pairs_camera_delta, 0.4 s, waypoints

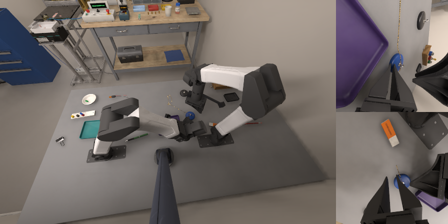R 198 -8 664, 6 61 79, -49 71 -51, 22. L 116 39 687, 39 -20 90, 52 -76 -39, 7. Camera 629, 0 -51 -86

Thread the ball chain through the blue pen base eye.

R: position x=-4 y=-47 z=-10 rotation rx=-1.6 ry=+1.1 rz=+3.3 grip=-1 | L: rotation rx=-0.1 ry=+0.0 rz=+0.1
